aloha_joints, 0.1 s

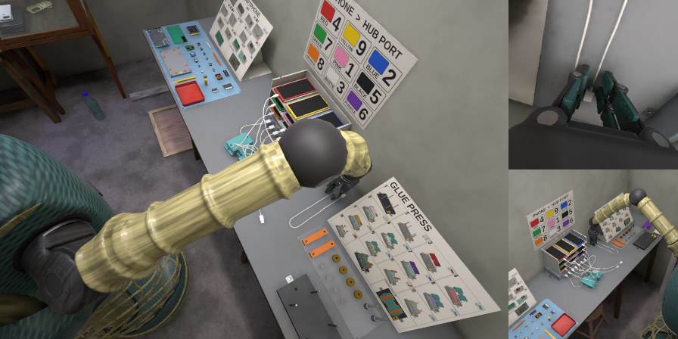R joints 128 28 -10 83 -13 -38 0, 779 -592 19, 4 -2 -100, 32 95 0, 24. Torso joints 654. Base. Camera 191 -501 943, 44 21 -87, 59 -80 10
[2.231, 0.487, -0.178, 1.456, -0.228, -0.666, 0.000, 0.21, 0.654, 0.000, 0.000, 0.000]

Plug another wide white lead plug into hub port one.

[2.225, 0.488, -0.176, 1.454, -0.227, -0.663, 0.000, 0.22, 0.654, 0.000, 0.000, 0.000]
